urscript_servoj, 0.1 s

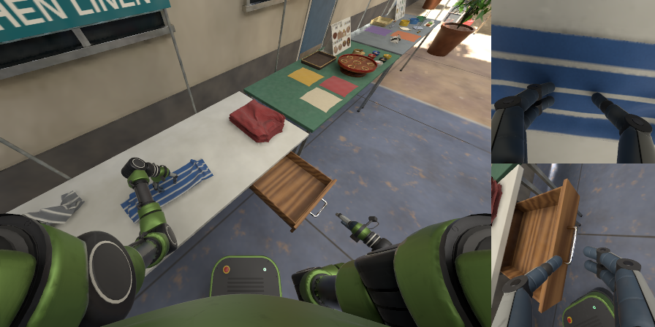R joints 76 -8 98 74 -110 54, 340 -465 821, 68 8 -73, -43 -76 -48, 32, tips 0 -25 145, 12 23 147, -12 24 146. L joints 32 16 83 37 -93 100, 527 431 804, -3 3 -100, 62 -79 -4, 55, tips 0 37 146, 12 -35 147, -12 -35 146. Torso joints 625. Base. Head 0 55. Camera 105 0 1620, 57 0 -82, 0 -100 0
servoj([1.3339, -0.1462, 1.7090, 1.2995, -1.9217, 0.9482]) # right
rq_move(191) # right
set_thumb([0.000, -0.025, 0.145]) # right
set_index([0.012, 0.023, 0.147]) # right
set_middle([-0.012, 0.024, 0.146]) # right
servoj([0.5637, 0.2777, 1.4416, 0.6525, -1.6284, 1.7416]) # left
rq_move(144) # left
set_thumb([0.000, 0.037, 0.146]) # left
set_index([0.012, -0.035, 0.147]) # left
set_middle([-0.012, -0.035, 0.146]) # left
set_torso([0.625])
set_base([0.000, 0.000, 0.0000])
set_head([-0.0001, 0.9596])

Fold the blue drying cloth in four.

servoj([1.3331, -0.1463, 1.7092, 1.2993, -1.9208, 0.9484]) # right
rq_move(190) # right
set_index([0.012, 0.024, 0.147]) # right
set_middle([-0.012, 0.023, 0.147]) # right
servoj([0.5642, 0.2760, 1.4200, 0.6521, -1.6083, 1.7260]) # left
set_thumb([0.000, 0.036, 0.146]) # left
set_middle([-0.012, -0.036, 0.146]) # left
set_base([0.000, 0.000, 0.0002])
set_head([-0.0007, 0.9569])
